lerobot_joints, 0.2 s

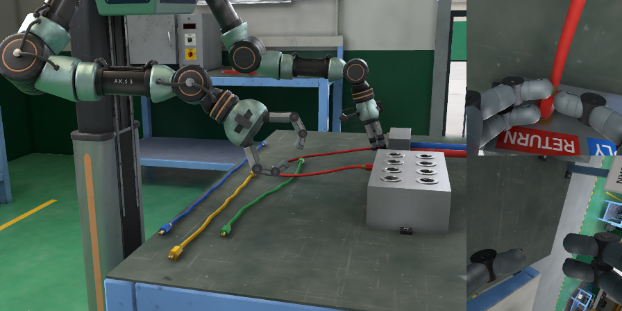R joints -27 31 118 14 -33 3, 469 -323 996, 82 8 -57, 53 27 80, 29, tips 0 -24 130, 12 23 131, -12 22 131. L joints 20 9 67 9 -69 -85, 589 311 870, 31 0 -95, -14 99 -4, 5, tips 0 16 132, 12 -2 132, -12 -10 130. Torso joints 880. Base. Camera 663 -1316 1256, -29 92 -24, 95 30 -2
{"right_j1.pos": -27.4, "right_j2.pos": 31.3, "right_j3.pos": 118.1, "right_j4.pos": 14.4, "right_j5.pos": -33.0, "right_j6.pos": 3.4, "right_grip.pos": 23, "right_thumb_x.pos": 0.0, "right_thumb_y.pos": -23.6, "right_thumb_z.pos": 129.5, "right_index_x.pos": 11.5, "right_index_y.pos": 22.7, "right_index_z.pos": 130.6, "right_middle_x.pos": -11.5, "right_middle_y.pos": 22.3, "right_middle_z.pos": 130.7, "left_j1.pos": 19.7, "left_j2.pos": 8.9, "left_j3.pos": 66.5, "left_j4.pos": 9.4, "left_j5.pos": -68.6, "left_j6.pos": -85.1, "left_grip.pos": 4, "left_thumb_x.pos": 0.0, "left_thumb_y.pos": 16.0, "left_thumb_z.pos": 132.1, "left_index_x.pos": 11.5, "left_index_y.pos": -1.7, "left_index_z.pos": 131.5, "left_middle_x.pos": -11.5, "left_middle_y.pos": -10.2, "left_middle_z.pos": 130.1, "t1.pos": 879.8, "forward.pos": 0.0, "left.pos": 0.0, "turn_left.pos": 0.0}

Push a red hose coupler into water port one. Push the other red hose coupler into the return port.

{"right_j1.pos": -26.9, "right_j2.pos": 30.8, "right_j3.pos": 117.8, "right_j4.pos": 14.8, "right_j5.pos": -33.4, "right_j6.pos": 2.5, "right_grip.pos": 23, "right_thumb_x.pos": 0.0, "right_thumb_y.pos": -23.1, "right_thumb_z.pos": 129.5, "right_index_x.pos": 11.5, "right_index_y.pos": 22.1, "right_index_z.pos": 130.6, "right_middle_x.pos": -11.5, "right_middle_y.pos": 22.1, "right_middle_z.pos": 130.6, "left_j1.pos": 23.7, "left_j2.pos": 8.4, "left_j3.pos": 60.6, "left_j4.pos": 9.0, "left_j5.pos": -66.5, "left_j6.pos": -85.7, "left_grip.pos": 0, "left_thumb_x.pos": 0.0, "left_thumb_y.pos": -1.1, "left_thumb_z.pos": 120.1, "left_index_x.pos": 11.5, "left_index_y.pos": 9.8, "left_index_z.pos": 123.8, "left_middle_x.pos": -11.5, "left_middle_y.pos": 0.9, "left_middle_z.pos": 124.8, "t1.pos": 879.6, "forward.pos": 0.1, "left.pos": -0.1, "turn_left.pos": 0.0}
